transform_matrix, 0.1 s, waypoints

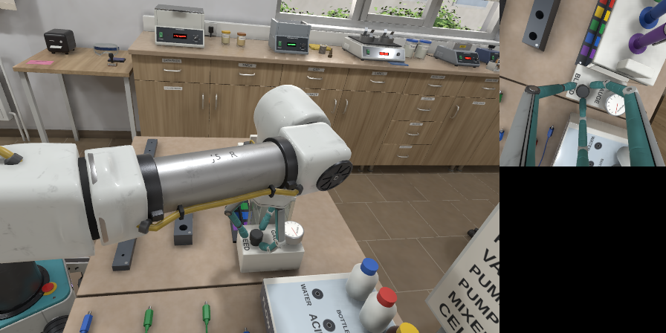R 507 -551 84, 10 20 -97, 81 -59 -3, 34, tips 0 -23 200, 21 12 200, -20 12 200. Base. Camera 213 -850 526, 54 64 -55, 80 -59 10
matrix: 0.582 0.807 0.102 0.507 0.783 -0.590 0.197 -0.551 0.220 -0.035 -0.975 0.084; gripper: 0.034; thumb: 0.000 -0.023 0.200; index: 0.021 0.012 0.200; middle: -0.020 0.012 0.200
base: 0.000 0.000 0.000

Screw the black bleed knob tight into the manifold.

matrix: 0.667 0.737 0.110 0.507 0.712 -0.674 0.197 -0.551 0.219 -0.053 -0.974 0.083; gripper: 0.023; thumb: 0.000 -0.018 0.200; index: 0.015 0.009 0.200; middle: -0.015 0.009 0.200
